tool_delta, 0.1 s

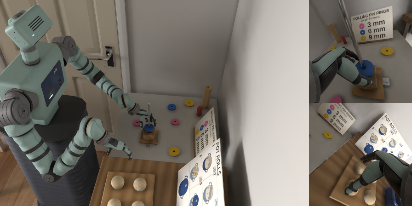R -151 1021 750, 0 100 0, 98 0 -18, 81, tips 13 -10 103, 18 89 104, 3 90 105. L -26 1175 1054, 20 87 -46, -91 0 -41, 41, tips 13 -3 104, 13 -75 105, 5 -38 54. Base. Camera 1262, 0 69 73, 100 0 0

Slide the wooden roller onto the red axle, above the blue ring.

R500500500 L500500500500500500506t500505500i500495500m500501506 B500500500
